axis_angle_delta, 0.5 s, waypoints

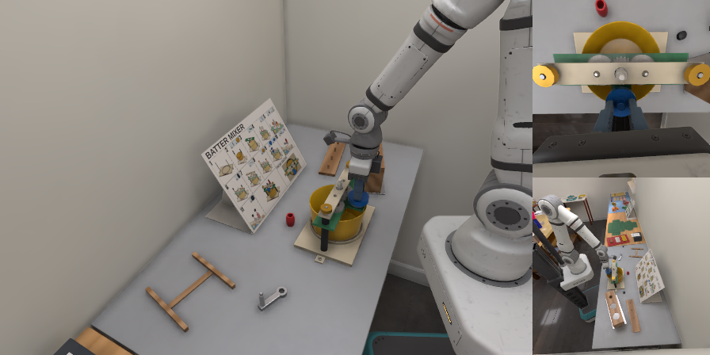R 306 -192 161, -1 0 -100, -34 -94 1, 26. Base. Camera 469 514 741, 9 -80 -60, -100 -7 -7

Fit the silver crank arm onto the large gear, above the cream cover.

position: 2.9 6.4 4.5; rotation: -0.01 0.00 1.00 11.7
